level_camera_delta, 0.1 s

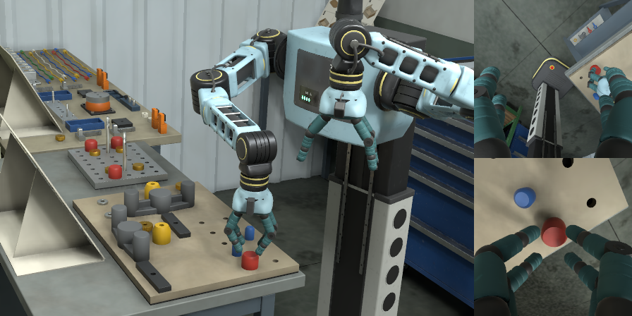R 65 756 1523, 0 100 0, 99 0 -14, 27, tips 19 -21 131, 19 22 131, -19 22 131, -19 -21 131. L 213 497 1384, 0 100 0, -97 0 23, 112, tips 19 66 131, 19 -66 131, -19 -66 131, -19 66 131. Base. Camera 831, 2 35 94, 100 -5 0

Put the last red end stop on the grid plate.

R501520502500501500503t500499500i500502500m500502500r500498500 L500500500 B500500500
